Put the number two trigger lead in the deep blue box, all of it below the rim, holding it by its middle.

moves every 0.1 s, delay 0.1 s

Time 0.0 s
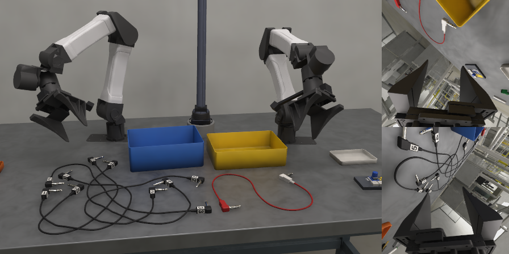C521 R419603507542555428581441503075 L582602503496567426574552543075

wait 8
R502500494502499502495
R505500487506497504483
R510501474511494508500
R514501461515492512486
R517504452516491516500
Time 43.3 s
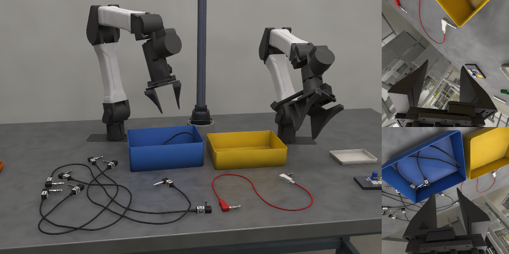C521 R486592525527594481596477517051 L582602503496567426574552543075

hold
hold
hold
R501501500499496500497
R502504500497490500491
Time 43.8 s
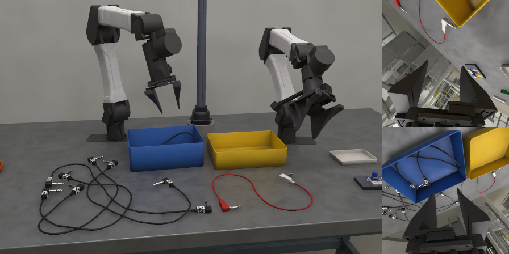C521 R486592525527594481596477517051 L582602503496567426574552543075

R503509499495479499500
R503514499492470499494
R504517500490463499500
R505518500489459499492
R505519500489458498500
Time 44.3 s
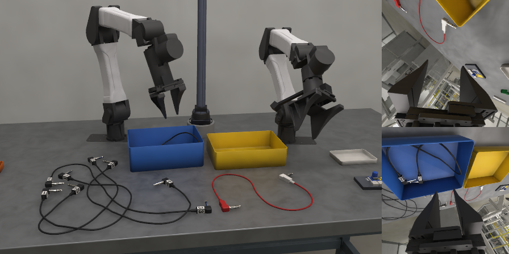C521 R487597525534592483582479553028 L582602503496567426574552543075

R505520499489457498496
R507524499488457496500
R511527500488458495500
R515534501489461493500
R518537502491464491497
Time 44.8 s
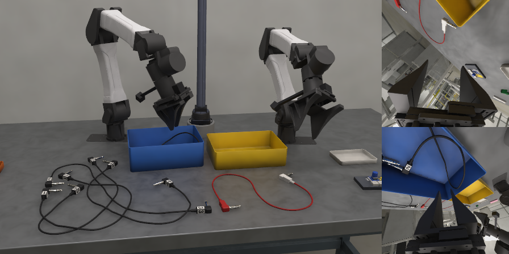C521 R490606524546588493533490594024 L582602503496567426574552543075

R516532503494473492500
R511523503496481494500
R506513502
hold
hold
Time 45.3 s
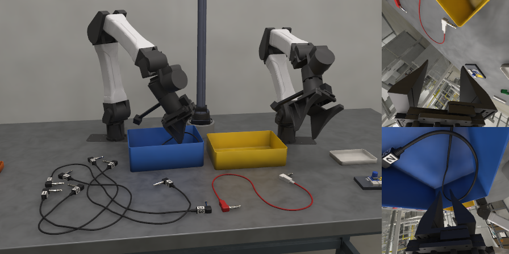C521 R495617525555583502502497600021 L582602503496567426574552543075

hold
hold
hold
hold
hold
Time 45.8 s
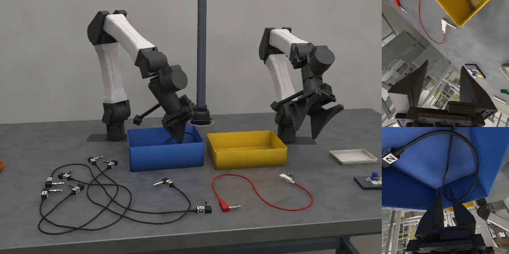C521 R495617525555583502502497600021 L582602503496567426574552543075

hold
hold
hold
hold
hold
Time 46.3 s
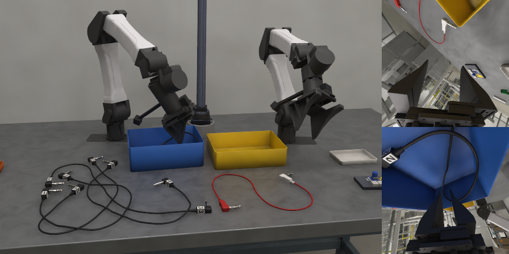C521 R495617525555583502502497600021 L582602503496567426574552543075

hold
hold
hold
hold
hold
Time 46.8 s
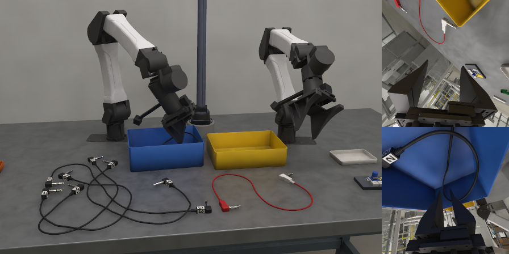C521 R495617525555583502502497600021 L582602503496567426574552543075

hold
hold
hold
hold
hold
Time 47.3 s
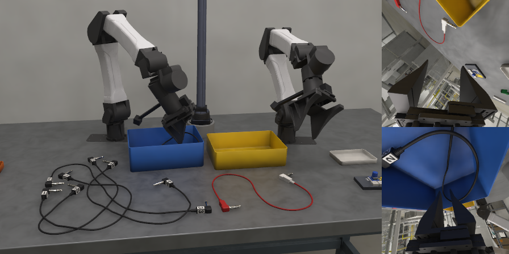C521 R495617525555583502502497600021 L582602503496567426574552543075

hold
hold
R503507502
R506512502500499499500
R509519501500500498500
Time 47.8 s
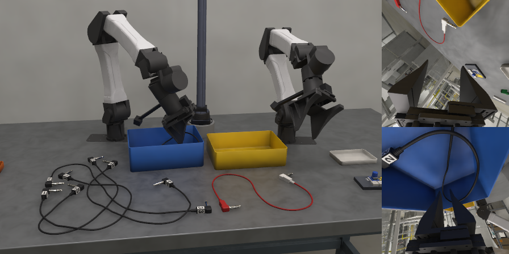C521 R496618525555583502501497600021 L582602503496567426574552543075

R511524499500500497500
R512527499
R512527500501500498500
R510521501
R507515501
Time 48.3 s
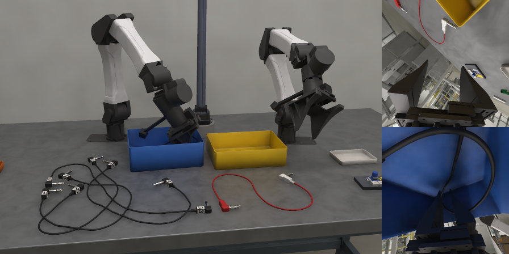C521 R500628524558581502501497600021 L582602503496567426574552543075

hold
R501508503501500500500
hold
R498508504501500501480
hold
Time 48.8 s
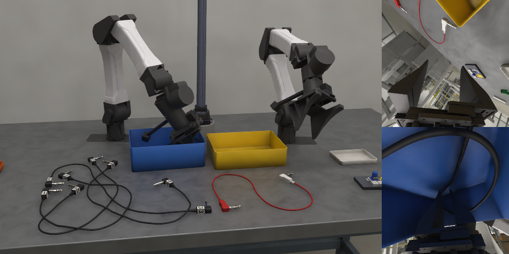C521 R502628523560580500502498600018 L582602503496567426574552543075

R497507505502499502500
hold
hold
hold
hold
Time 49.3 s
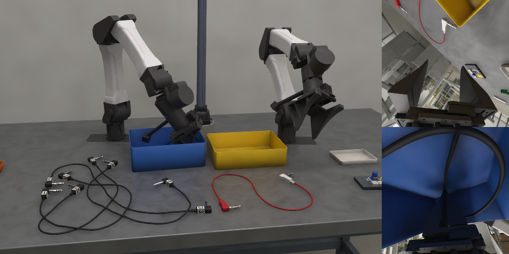C521 R502629523560580500502499600002 L582602503496567426574552543075

hold
hold
hold
hold
hold
